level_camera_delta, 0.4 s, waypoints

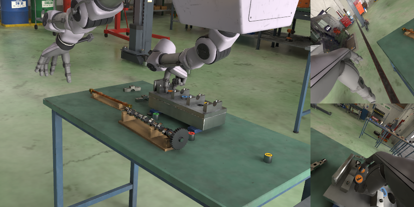R 101 503 1642, -12 98 13, 75 0 66, 23, tips 15 19 124, 23 72 126, 5 43 71, -12 41 61, -27 38 56. L -324 400 1379, 0 100 0, 76 0 -65, 96, tips 15 12 123, 26 -105 124, 5 -106 125, -16 -106 122, -40 -102 103. Base. Camera 609, 2 33 94, 100 -6 0

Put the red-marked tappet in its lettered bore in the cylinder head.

R500430500500500500499t500501500i500500500m500500503r500499504l500499503 L500500500 B500500500
